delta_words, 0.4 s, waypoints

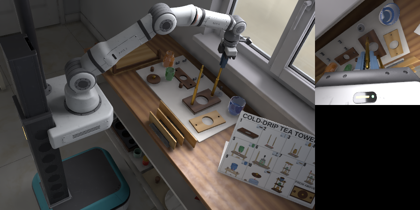R 430 872 1168, 0 100 0, 13 0 -99, 12. Base. Camera 1884, 8 71 69, 99 -11 0

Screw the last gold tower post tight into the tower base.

R right 0 cw 12 close 11 B500500500
